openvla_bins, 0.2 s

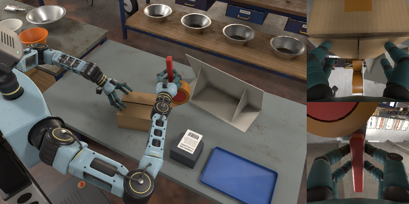R 74 -118 1108, 22 -71 66, -97 -7 24, 15, tips 18 -16 130, 19 15 130, -19 16 131, -19 -16 130. L -141 -15 1285, 70 58 41, 21 -72 66, 96, tips 19 56 131, 19 -56 131, -19 -56 131, -19 55 131. Base. Camera 1839, -1 -68 -73

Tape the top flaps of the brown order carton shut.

121 127 130 128 126 131 1 128 128 128 128 128 128 128 128 128 128 128 128 128 128 128 128 128 128 219 128 128 128 128 128 128 128 128 128 128 128 128 128 128 128
